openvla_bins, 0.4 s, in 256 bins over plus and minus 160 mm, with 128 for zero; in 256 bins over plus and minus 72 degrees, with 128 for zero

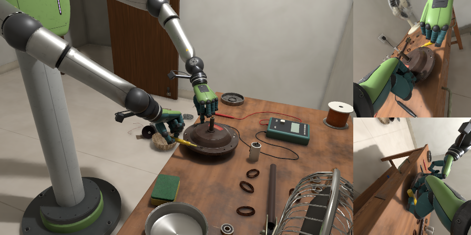R 1 80 952, 48 85 21, 34 -40 85, 3, tips 18 33 106, 20 58 108, 6 46 62, -11 43 55, -22 42 50. L 99 12 1064, 6 96 29, -29 -26 92, 0, tips 21 -44 80, 17 -48 125, 6 -44 75, -10 -40 66, -22 -38 60. Camera 1318, 1 -87 -50

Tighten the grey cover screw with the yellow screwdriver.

129 127 130 128 130 129 0 128 128 128 128 128 128 128 128 128 128 128 128 128 128 128 128 128 128 128 128 128 0 128 128 128 128 128 128 128 128 128 128 128 128 128 128 128
